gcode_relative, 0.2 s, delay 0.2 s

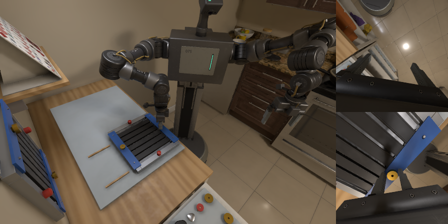R 394 -190 908, 0 0 -100, -100 -10 0, 34. L 517 345 1119, 0 0 -100, 0 100 0, 110. Base. Camera 1080 -122 1621, -75 -3 -66, -8 100 4

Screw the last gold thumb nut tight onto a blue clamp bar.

T1 G91 G1 X0.0 Y0.0 Z0.0 A0.0 B0.0 C23.9 S34.3
